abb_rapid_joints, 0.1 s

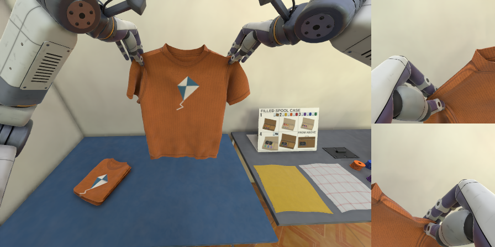R joints 124 51 -86 104 74 -58 66, 596 -145 636, 46 40 -79, 87 -1 50, 0, tips 14 41 124, 22 51 126, 6 50 126, -12 47 122, -28 49 109. L joints 98 35 -48 103 51 -93 52, 597 144 633, 49 -14 -86, -87 0 -50, 0, tips 17 -39 126, 20 -51 126, 8 -51 127, -13 -47 122, -28 -49 109. Torso joints 749. Base. Head 0 34. Camera 138 0 699, 82 0 -57, 0 -100 0
T_ROB_R: MoveAbsJ [123.6,51.3,-85.7,103.9,74.0,-57.9,66.0], vmax, fine, tool0;
T_ROB_R: g_MoveTo 0.0;
T_ROB_R: Set_thumb [14.0,40.7,124.3];
T_ROB_R: Set_index [21.7,50.6,125.8];
T_ROB_R: Set_middle [6.1,50.4,125.9];
T_ROB_R: Set_ring [-12.5,46.6,122.0];
T_ROB_R: Set_little [-28.0,49.4,109.3];
T_ROB_L: MoveAbsJ [98.4,35.2,-48.2,103.0,50.7,-93.3,52.1], vmax, fine, tool0;
T_ROB_L: g_MoveTo 0.0;
T_ROB_L: Set_thumb [16.7,-38.8,125.6];
T_ROB_L: Set_index [20.2,-51.4,125.9];
T_ROB_L: Set_middle [8.3,-50.8,127.4];
T_ROB_L: Set_ring [-12.5,-47.4,121.9];
T_ROB_L: Set_little [-28.0,-49.4,109.5];
Set_torso [749.1];
Set_base [0.0,0.0,0.0];
Set_head [0.0,34.5];

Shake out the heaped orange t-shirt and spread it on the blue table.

T_ROB_R: MoveAbsJ [118.6,57.7,-89.0,117.1,63.4,-54.7,76.1], vmax, fine, tool0;
T_ROB_R: Set_thumb [19.5,73.3,107.6];
T_ROB_R: Set_index [19.2,30.0,115.8];
T_ROB_R: Set_middle [5.1,39.5,119.9];
T_ROB_L: MoveAbsJ [89.5,41.1,-49.8,116.3,47.3,-91.4,59.3], vmax, fine, tool0;
T_ROB_L: Set_thumb [19.6,-74.8,107.8];
T_ROB_L: Set_index [19.4,-30.7,117.1];
T_ROB_L: Set_middle [4.6,-38.2,120.1];
T_ROB_L: Set_ring [-12.5,-47.8,121.9];
T_ROB_L: Set_little [-27.9,-49.4,109.5];
Set_base [0.1,-0.2,0.0];
Set_head [0.1,34.6];
